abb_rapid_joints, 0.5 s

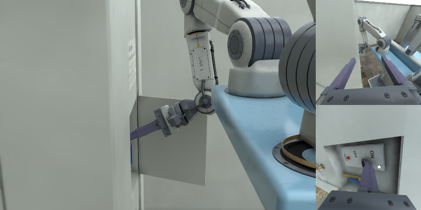R joints 71 65 137 120 74 -99, 576 -421 1078, 90 -5 -43, 41 -24 88, 0. L joints 10 10 103 51 109 61, 553 53 1498, -39 -82 -43, -92 37 14, 80. Torso joints 961. Camera 468 573 1419, 3 -97 -24, -100 -3 -1
T_ROB_R: MoveAbsJ [71.0,65.4,136.8,119.9,74.4,-98.7], vmax, fine, tool0;
T_ROB_R: g_MoveTo 0.0;
T_ROB_L: MoveAbsJ [10.2,9.8,102.5,51.0,109.1,61.3], vmax, fine, tool0;
T_ROB_L: g_MoveTo 80.0;
Set_torso [961.4];

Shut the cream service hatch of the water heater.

T_ROB_R: MoveAbsJ [70.4,68.0,135.1,121.2,74.3,-99.1], vmax, fine, tool0;
T_ROB_L: MoveAbsJ [10.2,9.9,102.5,51.0,109.1,61.3], vmax, fine, tool0;
